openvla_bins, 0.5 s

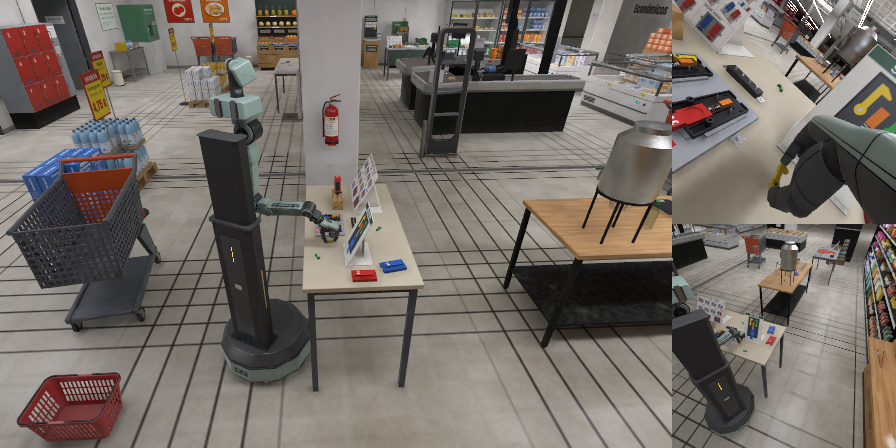R -31 91 2197, 0 86 52, 97 -13 21, 23, tips 20 27 149, 20 84 150, 8 54 76, -13 52 68. Base. Camera 2133, 0 -85 -52

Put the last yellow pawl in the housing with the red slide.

141 79 186 128 145 138 18 128 128 128 128 128 128 128 128 128 128 128 128 128 128 128
